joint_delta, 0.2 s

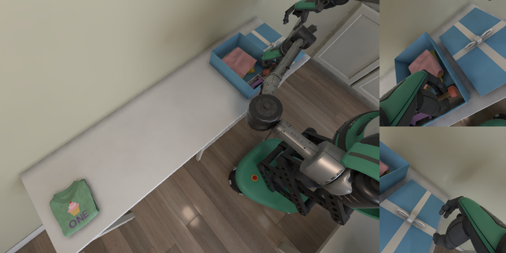R joints 119 68 -111 98 75 -55 37, 600 -336 128, 0 0 -100, 100 -1 0, 44, tips 15 18 124, 24 76 125, 6 76 125, -10 40 66, -22 39 59. L joints 92 8 -82 86 63 -91 77, 498 -92 83, -31 -2 -95, -95 -3 31, 7, tips 15 -37 124, 23 -58 125, 6 -59 125, -10 -43 56, -22 -42 51. Torso joints 197. Base. Camera 331 553 759, 26 -22 -94, -64 -77 1

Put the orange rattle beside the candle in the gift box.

R500500500500500500500501t500501500i500499500m500499500r500500500l500500500 L497501498503497502503493t501492497i500505498m500503499r500500500l501501501 B500500500
